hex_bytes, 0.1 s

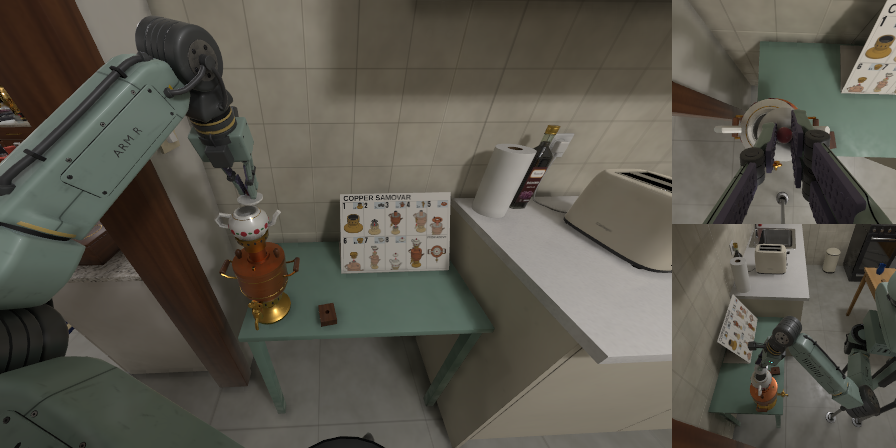R -195 211 449, -1 92 40, 100 -1 6, 13. Base. Camera 648, 0 57 82, 100 0 0

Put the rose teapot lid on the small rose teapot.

7ED7C083F800800800FFF800800800
